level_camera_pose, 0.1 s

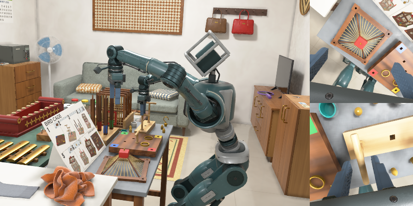R -52 540 1916, 0 100 0, 23 0 97, 34. L -167 327 1377, 0 100 0, -32 0 95, 110. Base. Camera 689, 1 24 97, 100 -5 0
R487635729500600500523500597034 L458582594500600500468500595110 B500500500

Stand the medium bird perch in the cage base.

R487641729500600500523500597034
